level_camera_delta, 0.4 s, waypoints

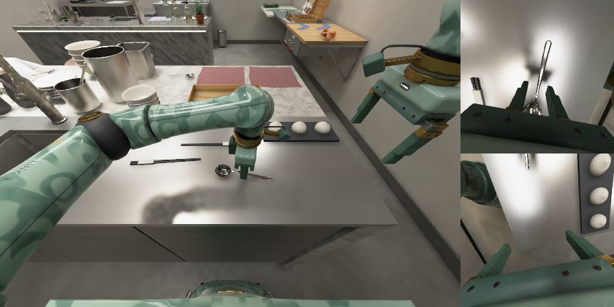R 301 226 247, -1 100 1, 1 -1 100, 110. L 42 385 274, 0 100 0, -17 0 -99, 36. Base. Head 0 49. Camera 416, 0 75 66, 100 0 0

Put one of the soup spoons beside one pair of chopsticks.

R500500500 L501518500501500501500 B500500500
